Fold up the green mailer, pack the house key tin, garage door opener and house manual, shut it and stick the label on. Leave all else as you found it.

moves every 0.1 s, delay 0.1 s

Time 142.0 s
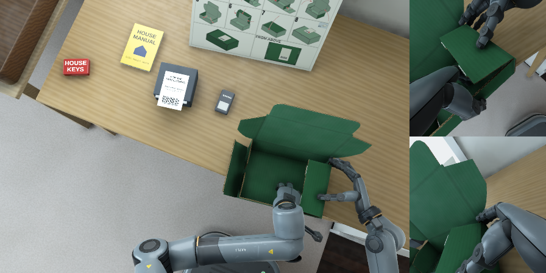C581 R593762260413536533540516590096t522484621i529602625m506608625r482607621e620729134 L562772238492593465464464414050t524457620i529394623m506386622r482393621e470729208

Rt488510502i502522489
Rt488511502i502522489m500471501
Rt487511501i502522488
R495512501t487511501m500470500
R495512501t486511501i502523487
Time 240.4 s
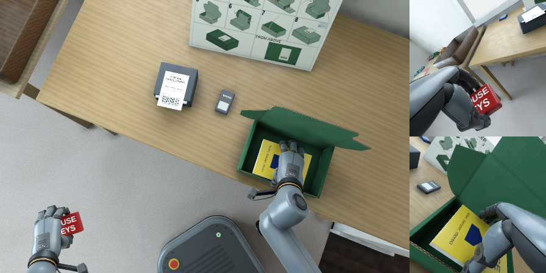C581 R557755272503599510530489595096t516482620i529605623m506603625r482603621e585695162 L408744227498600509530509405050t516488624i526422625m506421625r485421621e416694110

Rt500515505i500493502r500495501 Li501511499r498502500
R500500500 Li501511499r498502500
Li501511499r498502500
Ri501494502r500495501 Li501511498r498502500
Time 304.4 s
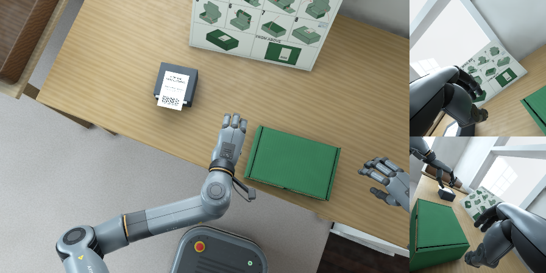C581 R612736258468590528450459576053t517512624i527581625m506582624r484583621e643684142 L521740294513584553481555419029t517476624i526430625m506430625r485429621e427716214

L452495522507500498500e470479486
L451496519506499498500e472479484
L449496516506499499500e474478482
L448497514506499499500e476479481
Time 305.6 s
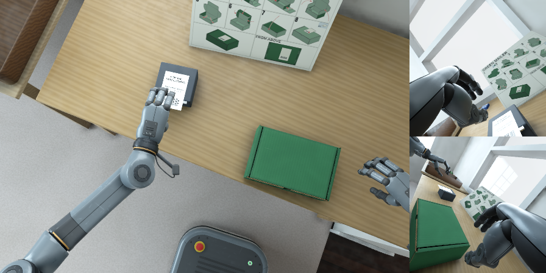C581 R612736258468590528450459576053t517512624i527581625m506582624r484583621e643684142 L476735311516571569484570431030t516477624i526430625m506430625r485429621e405699198

L499501499
L499500499
L500500500
hold
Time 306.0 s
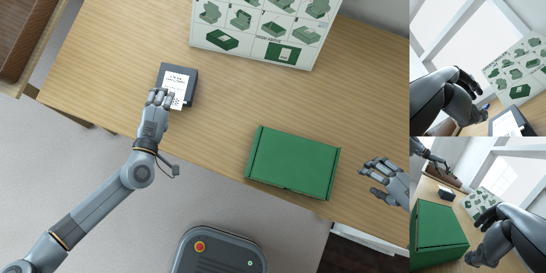C581 R612736258468590528450459576053t517512624i527581625m506582624r484583621e643684142 L476734311516571569484570431030t516477624i526430625m506430625r485429621e404699198

hold
hold
L497521499
L495540499e509519493
L494547499e510519494
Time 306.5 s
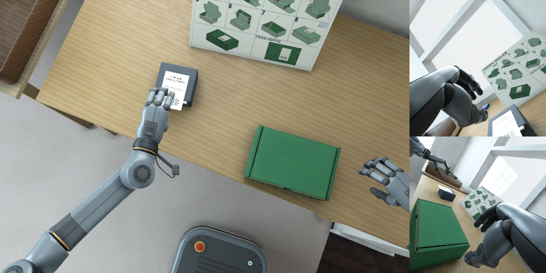C581 R612736258468590528450459576053t517512624i527581625m506582624r484583621e643684142 L475740310516571569485570431030t516477624i526430625m506430625r485429621e407704197

L494543500e509514498
L497539500500501500500
L500530502
L502518506
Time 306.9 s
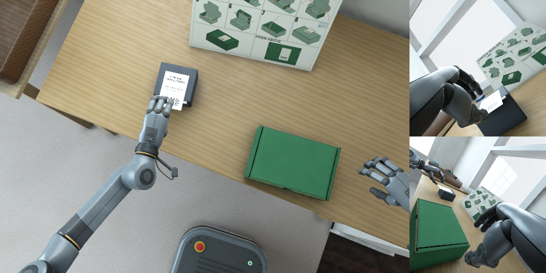C581 R612736258468590528450459576053t517512624i527581625m506582624r484583621e643684142 L474756310516571569484571431030t516477624i526430625m506430625r485429621e410709196

L502509510
L502503512
L503501512
L502501507
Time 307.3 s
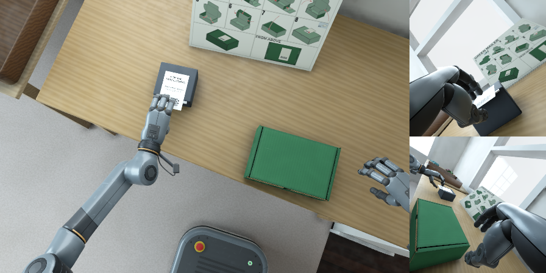C581 R612736258468590528450459576053t517512624i527581625m506582624r484583621e643684142 L475760315516571569484571431030t516477624i526430625m506430625r485429621e414711201

hold
hold
hold
L500501501t500496500i500503500m500503500r500504500
Lt500494500i499505500m500506500r501506500
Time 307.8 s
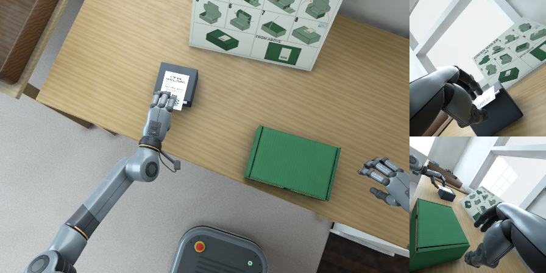C581 R612736258468590528450459576053t517512624i527581625m506582624r484583621e643684142 L475760316516571569484571431030t516477624i526430625m506430625r485429621e414712201

Lt500494500i499506500r501506500
Lt500495500i499506500m500506500r501506500
Lt500495500i499506500m500506500r501506500
Lt500495500i499506500m500506500r501506499
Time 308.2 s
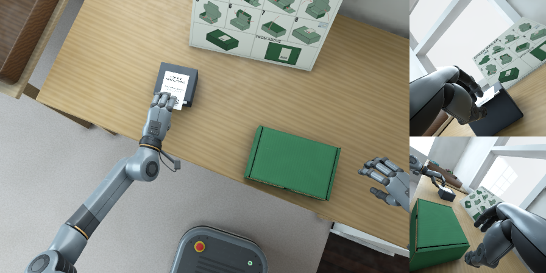C581 R612736258468590528450459576053t517512624i527581625m506582624r484583621e643684142 L475760316516571569484571431017t517470624i525437625m506436625r486436621e414712201

Lt500495500i499506500m500506500r501506499
Lt500495500i499506500m500506500r501506500
Lt500495500i499506500m500506500
Lt500494499i500505499m500501499r500505500
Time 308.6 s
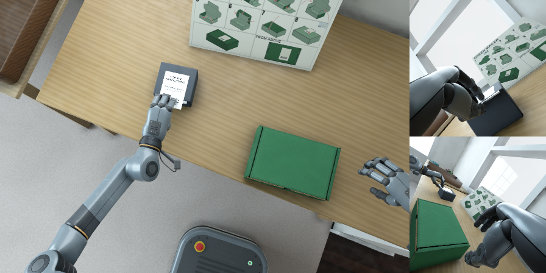C581 R612736258468590528450459576053t517512624i527581625m506582624r484583621e643684142 L475760316516571569484571431004t516465624i524444625m506444625r487445621e414712201

Lt500496499i500503499m500503499
Lt501493498i500506498m500504498r501506500
Lt502489496i499509497m500506498r500502499
Lt502485495i499510496m500506497r500503499
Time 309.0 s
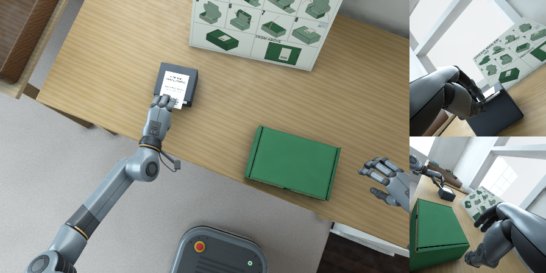C581 R612736258468590528450459576053t517512624i527581625m506582624r484583621e643684142 L475760316516571569484571431002t516463624i524445625m506445625r487448622e414712201

Lt502486495r500504498
Lt502488496r500503498
Lr500503498
L499504499
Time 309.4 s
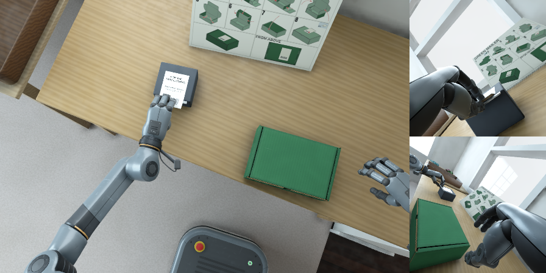C581 R612736258468590528450459576053t517512624i527581625m506582624r484583621e643684142 L475760317516570569484571432000t517461623i524446625m506446625r487448621e414712201

Lr500502499
L499503499
L500499500
L500493502
L500487504
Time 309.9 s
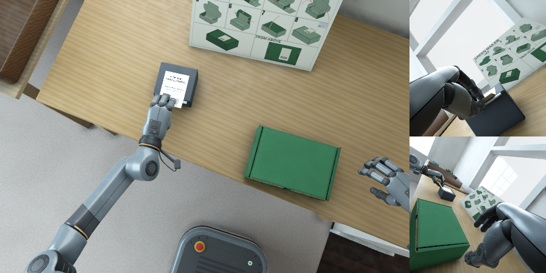C581 R612736258468590528450459576053t517512624i527581625m506582624r484583621e643684142 L475759317516571569484571431000t517460623i524447625m506446625r487448621e414711201

L501481507
L502479510
L503477513
L503476514
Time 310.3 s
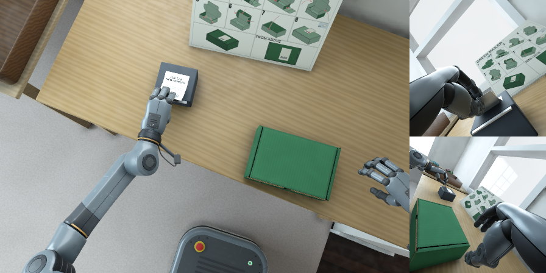C581 R612736258468590528450459576053t517512624i527581625m506582624r484583621e643684142 L476750320516571569484571431000t517459623i524447625m506447625r487450620e414711202

L503476514t501491497e497489513
L503474513e495485514
L502475510e494484512
L501484506
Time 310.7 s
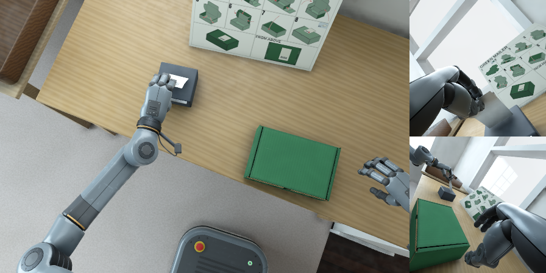C581 R612736258468590528450459576053t517512624i527581625m506582624r484583621e643684142 L477737327516571569484571431000t517459623i524447625m506447625r487450620e412705208

hold
hold
hold
R497504503498498498500t500506500i499494500m500495500r501494500 L518502489
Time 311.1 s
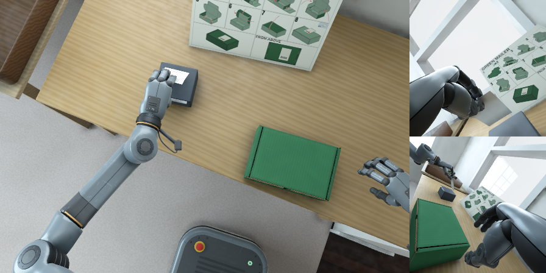C581 R612736258468590528450459576053t517512624i527581625m506582624r484583621e643684142 L477736327516571569484571431000t517459623i524447625m506447625r487450620e412705208

R495507505496495496500t500511500i499489500m500489500r501489500 L537501478
R494508506495494495500t500512500i499488500m500488500r501488500 L545501474e508506505
R494508506495494495500t500511500i499489500m500488500r501488500 L545502475e510508506
R494507506495494495500t500505500i500495500m500495500r500495500 L545502475500501500500e513512505
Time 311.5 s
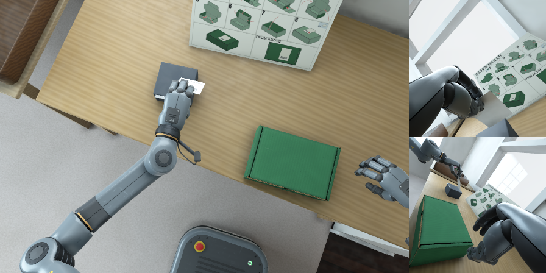C581 R610739259471594521442466574032t517522624i526570625m506571624r485571621e643684146 L493736318516571569484571431000t517459623i524447625m506447625r487450620e414707209

R494507505495494494500t500503500i500496500m500496500r500496500 L544501474e516515504
R493507505496495494500m500499500 L544500474500501500500e518515505
R494507506496495495500t501510497i499494498m500497499 L543501474500501500500e521516505
R494507506495494495500t500502500i500499500m500499500 L544501475500501500500e524517504
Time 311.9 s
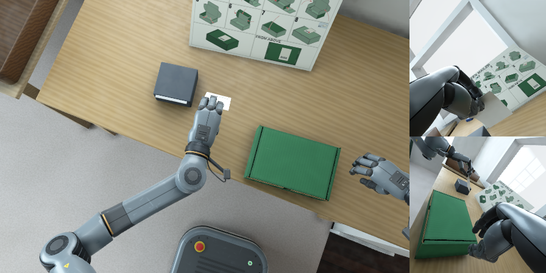C581 R607742262479597511433478570020t517528623i525564624m506566624r486566621e643685155 L514736306517571569483571431000t517459623i524447625m506447625r487450620e424716212

R494507506495494495500t501508498i500496499m500498499 L544502475500501500500e527517504
R493507506495494495500t500497501i500503501m500500501 L544501475e528516504
R493507506495494494500 L544501474500501500500e530516503
R493507506496495494500 L544501474e532515503
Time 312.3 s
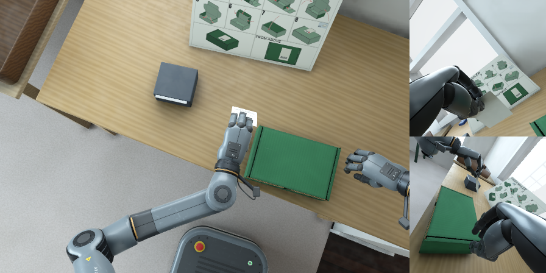C581 R605745264486599501425489565017t517530623i525564624m506565625r486565621e641686163 L534736295518571569482571432000t517459623i524447625m506447625r487450620e437723213

R494508505496495495500 L543502474500501500500e534514502
R494508505495494495500 L544501474e535512501
R493508506495494495500 L544501475e537510500
R493508506495494495500 L544501475500501500500e538508499
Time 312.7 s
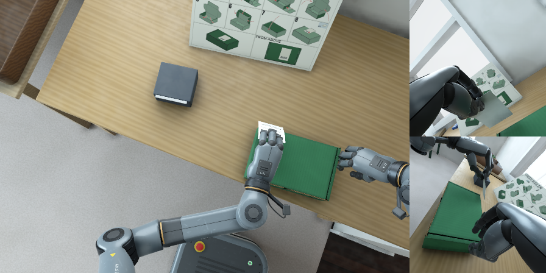C581 R603748266493600494420498560019t517529623i525565625m506565625r486565621e640687169 L551736285518570569482571432000t517459623i524447625m506447625r487450620e448728213

R493508505495494495500 L544501474e538507498
R494507505496495495500 L543501474e539504497
R494507505496495495500 L541501475500501500500e537502496
R496505503 L525501485
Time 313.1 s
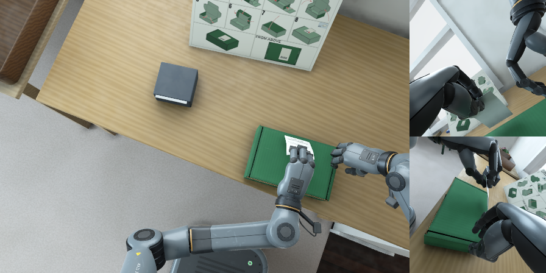C581 R600751268501599487415508553020t517529623i525565625m506565625r486565621e636688177 L570736274518570569481571432000t517459623i524447625m506447625r487450620e466731213

R498502501499499499500 L508501495
hold
hold
R500501500
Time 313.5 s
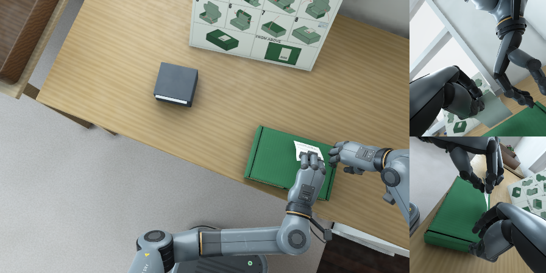C581 R600751268504599486414511551020t517529623i525565625m506565625r486565621e635688180 L574736272519570568481571432000t517459623i524447625m506447625r487450620e472731212

hold
L500505499
L500513495499500499500
L500519490
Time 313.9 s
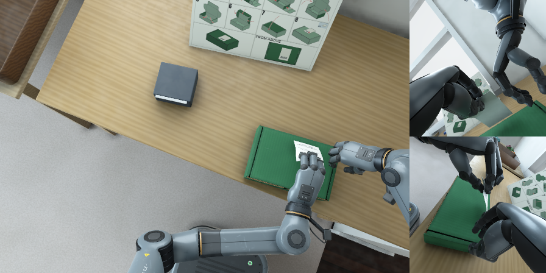C581 R600751269504599486415510551020t517529623i525565625m506565625r486565621e635688180 L574738271519571568481571432000t517459623i524447625m506447625r487450620e471731212

L498520486
L496521486
L496522487
R497501501 L497522490
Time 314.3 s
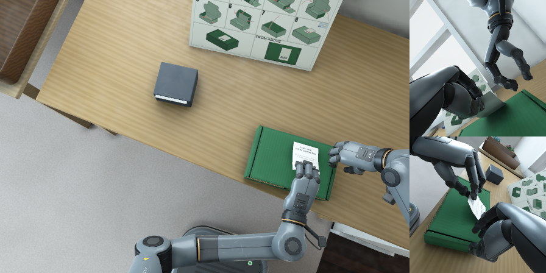C581 R600751268504599486415510551020t517529623i525565625m506565625r486565621e635688180 L573746266519571568481571432000t517459623i524447625m506447625r487450620e470733208

R493502502 L498521493
R484504504 L499516496
R473505507 L499511498
R466506509 L499508499
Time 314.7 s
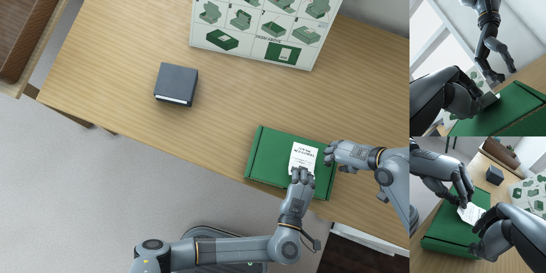C581 R595752270503599486415510551020t517529623i525565625m506565625r486565621e634689181 L573754263519571568482571432000t516459623i524447625m506447625r487450620e469733206

R464507508 L499507499
R470508506 L500506499
R480510504
R489512502 L500503501
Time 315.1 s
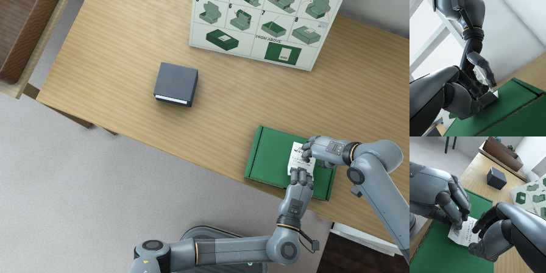C581 R581755273504599486414511551020t517529623i525565625m506565625r486565621e630692186 L572756262520571568482571432000t516459623i524447625m506447625r487449620e469734206

R494511500
R497510500 Lt500492497i499509497
R499509500
R500508500m500501500
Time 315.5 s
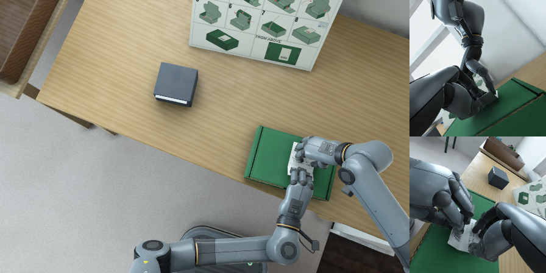C581 R578759273504599486414510551019t517529623i525565625m506564624r486565621e628695187 L572756262520571568481570432000t516460623i524448625m506447624r487449620e469734206

hold
Rm500502501
Rm500503501
hold
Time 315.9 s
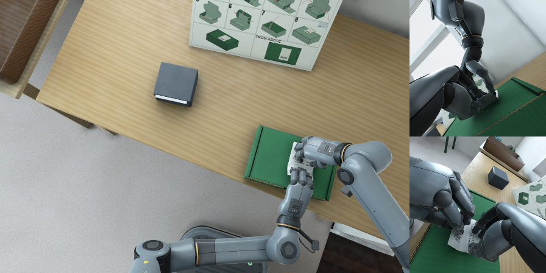C581 R578759273503599486414510551018t517529623i525564624m506563624r486565621e627695187 L572756263520571568481570431000t516460623i524449625m506447624r487449620e469734206

Rm500504501 Lt500495499i500504499m500502500
L500499500t500499500i500499500m500500501r500499500
R502506500i500502500m500504502 Lt500501500m500499500
L500498500t500501499i500498499m500498499r500498500e499499504
L500498500t500502499i500498500m500497499r500497500
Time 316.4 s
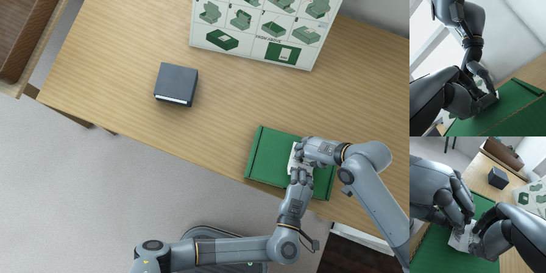C581 R578759273503599486414510551019t517529623i525564624m506564624r486565621e627695187 L572756263519571568481570431000t516462624i524448625m506447625r487448620e469734206

Ri500502501m500504503 L500497500t499502499i500497500m500496500r500497500
R502507499m500505503 L500497499t500508499i501489500m500491500r499491500
Ri500502501 L500497499t500511499i501487500m500489500r499488501
Rm500506503 L500497498t500511499
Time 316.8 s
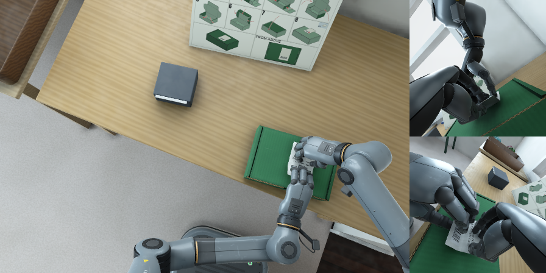C581 R578759273503599487414509551019t517529623i525564624m506563624r486565621e627695187 L572755263519571568481570431018t517473623i525438624m506437624r486439620e469733207

Ri500503501 L500497497r499493501
Rm500507503 L500498495t499504500r500497500
L500499494
Rm500508503 L500499494t499501500
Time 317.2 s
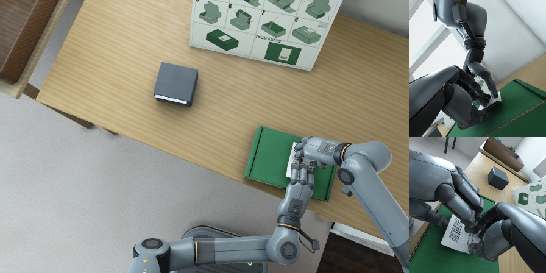C581 R578759273503599487414509551019t517529623i525564625m506563624r486565621e627695187 L572755262519571568482571432030t517479623i525433625m506433624r486433621e469733206

L500498494t499500500
Ri500503501m500508504 L500499494t499499500
L500499494t499499500
Lt500497500
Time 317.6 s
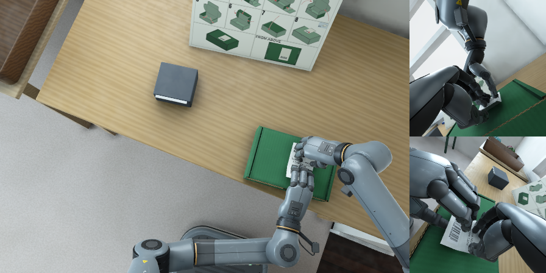C581 R578759273503599487414509551020t517529623i525566625m506564624r486565621e627695187 L572754261520571568482571432029t516478623i525433625m506433624r486433621e468734206

Ri500501500m500508503 L500502500t500496500
Lt500496500
Ri500500499
hold
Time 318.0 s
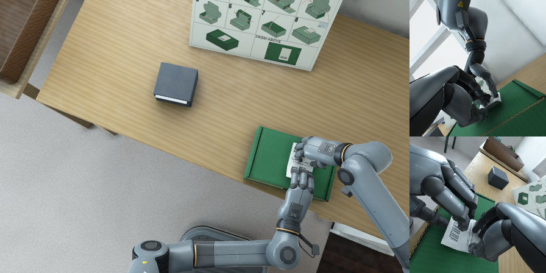C581 R578759273503599487414509551020t517529623i525567625m506564624r486565621e627695187 L572754260520571568482571432025t516474623i525433625m506433624r486433621e468734205

Ri500499499
Ri500499500m500509503
L501502502
hold
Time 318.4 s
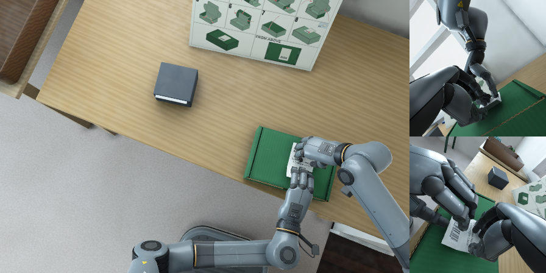C581 R578759273503599487414510551020t517529623i525566625m506565624r486565621e627695187 L572754260519571568481571432024t516474623i525433625m506433624r486433621e468734205

Rm500509504 L501502502
hold
hold
L499500496
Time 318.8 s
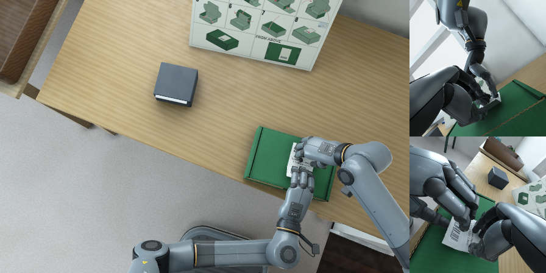C581 R578759273503599487414510551020t517529623i525566625m506565624r486565621e627695187 L572754260519571568481571432024t516474623i525433625m506433624r486433621e468734206

L497499492
L494499492
Rm500510504 L491499495
L483500501
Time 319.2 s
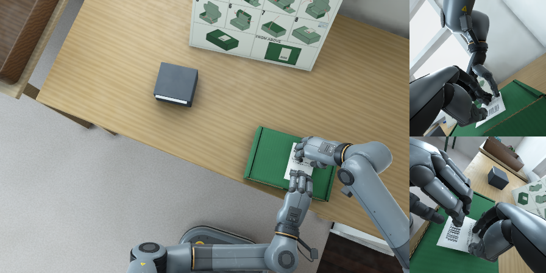C581 R578759273503599487414510551020t517529623i525566625m506565624r486565621e627695187 L570753257520571568482571432024t516474623i525433625m506433624r486433621e467734204

L476500508
L472500511
L471500511e472494505
L472501511
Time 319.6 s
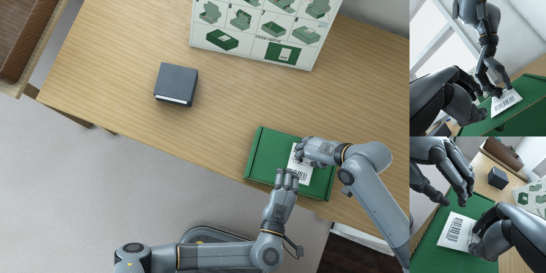C581 R578759273503599487414510551020t517529623i525566625m506565624r486565621e627695187 L557752260520571568481570431024t516474623i525433625m506433624r486433621e454733205

L473501512
L474502511
L477504511
Rm500510504 L483509510
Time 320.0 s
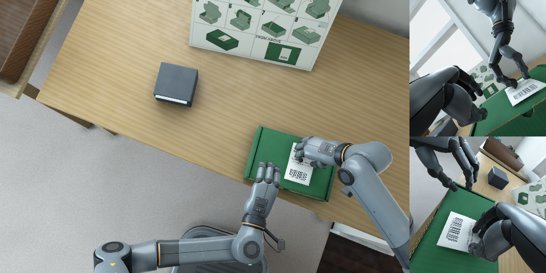C581 R578759273503599487414510551020t517529623i525566625m506565624r486565621e627695187 L547752264520571568481570432024t516474623i525433625m506433624r486433621e445731205

L489512509
L495509506
L498504503
Rm500511504
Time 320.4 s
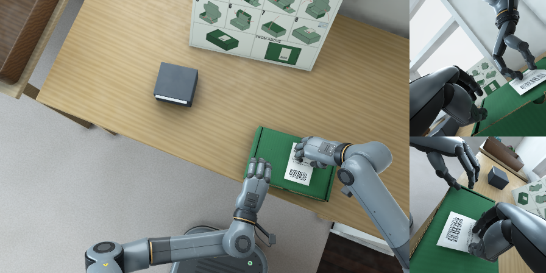C581 R578759273503599487414510551020t517529623i525566625m506565624r486565621e627695187 L543755266520571568481571432024t516474623i525433625m506433624r486433621e441729205

hold
hold
L501504501
L501507501
L501508501
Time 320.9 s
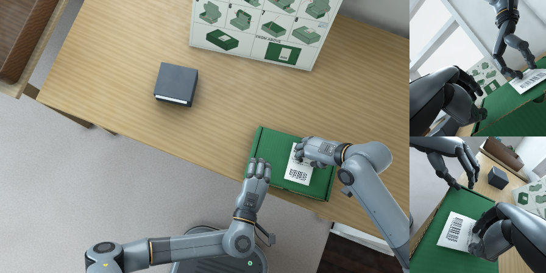C581 R578759273503599487414510551020t517529623i525566625m506565624r486565621e627695187 L543756266519571568481571432024t516474623i525433625m506433624r486433621e441729205

L500507501
L500507501
L500508501
Rm500511504 L500509502500500500500
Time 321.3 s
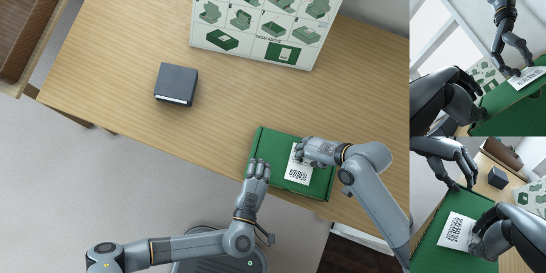C581 R578759273503599487415510551020t517529623i525566625m506565625r486565621e627695187 L543757266520571568482571432022t517471623i525433625m506433624r486433621e441729205

R500502502500500500500 L500501502
Lt500506501
Lt500505501
Rm500507502 L500502501
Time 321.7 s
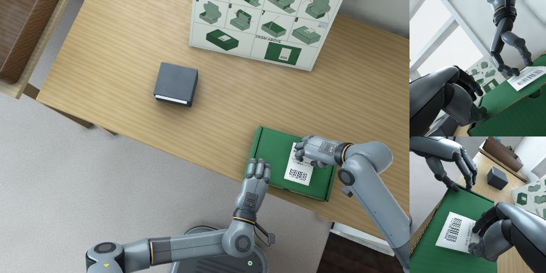C581 R578758273503599488415509551022t517529623i525566625m506568626r486565621e628695187 L543757266520571568482571432022t517472623i525433625m506433624r486433621e441729205

Rm500506502
Lt500504501
R499505497m500504501
R497505490
R496506484m500503501 Lt500504501
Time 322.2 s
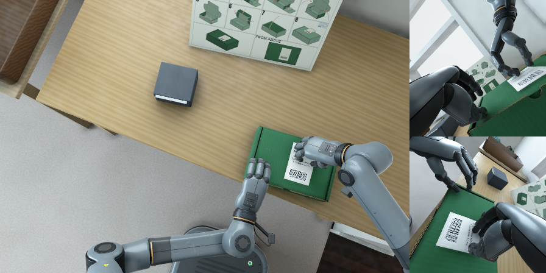C581 R578758273503599488415509551022t517529623i525566625m506569626r486565621e628695187 L543757267520571568482571432023t517472623i525433625m506433624r486433621e441729205

R496506482m500502501 L500503501
R496506482m500500501 Lt500505501
R496506482
R496507482m500499500
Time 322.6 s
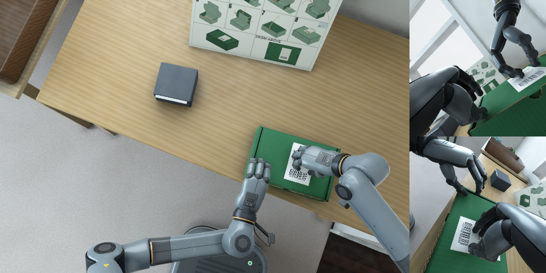C581 R576759266503599488415509551022t517529623i525566625m506568626r486565621e631696182 L543757267520571568482571432023t517472623i525433625m506433624r486433621e441729205

R496506482
R496506482m500500501 Lt500506501
R496506483m500500501
R497506486m500501500
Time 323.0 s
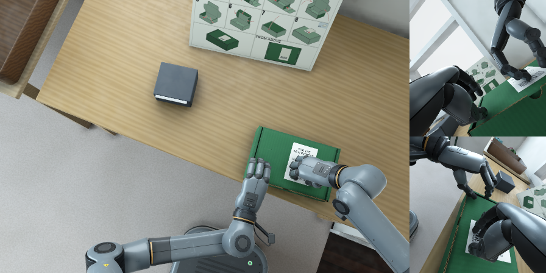C581 R574759259503599488415509551020t517529623i525566625m506565625r486565621e633696177 L543757267520571568482571432023t517473624i525433625m506433624r486433621e441729205

R499506492
hold
hold
R501506499m500502502 Lt499506501
R502507501
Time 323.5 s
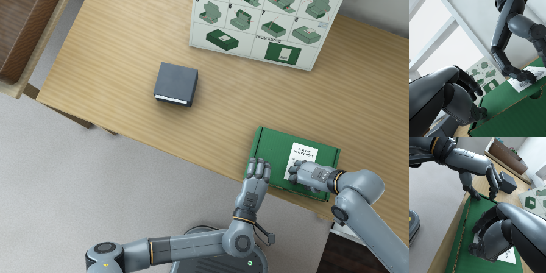C581 R573760256503599488415509551020t517529623i525566625m506565624r486565621e634696174 L543757267520571568482571432023t517473624i525433625m506433624r486433621e441729205

R504506507m500503502 Lt499507501
R506505514
R507504518m500505503
R507504519
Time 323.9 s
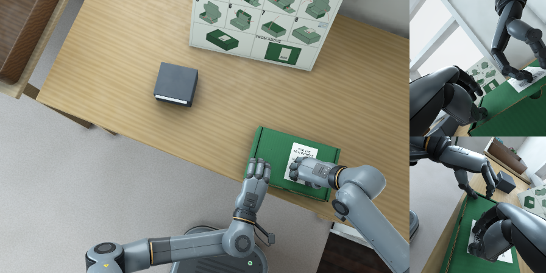C581 R574760260503599488414509551019t517529623i525565625m506563623r486564621e633696177 L543757266520570568482571432024t517473624i525433625m506433624r486433621e441729205

R507503518m500506503
R507503518r500501500
R507502518m500507503
R506502518
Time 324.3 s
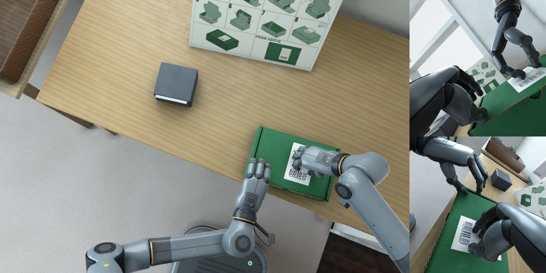C581 R576759267503599487414509551019t517529623i525565625m506563624r486565621e630696182 L543757267520571568482571432024t517473624i525433625m506433624r486433621e441729205

R506502519 Lt500507501
R506502517m500506502
R504502511
hold
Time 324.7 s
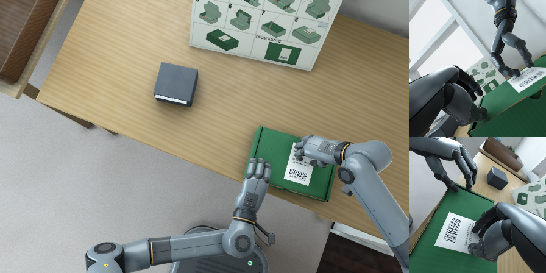C581 R578759274503599487414509551021t517529623i525565625m506566625r486566621e627696188 L543757267520571568482571432024t517473624i525433625m506433624r486433621e441729205

hold
Rm500504502
R501502501t500497500i500503500m500507501r500503500 L500502501t500511500i500497500m500497500r500497500
R501493501t500491500i501508500m500514501r499508500 L500496501t500517500i501492500m500491500r499491500
R504483499t500486500i501513500m500519500r499512500e508488499 L499488500t500524499i501487500m500486500r499488500
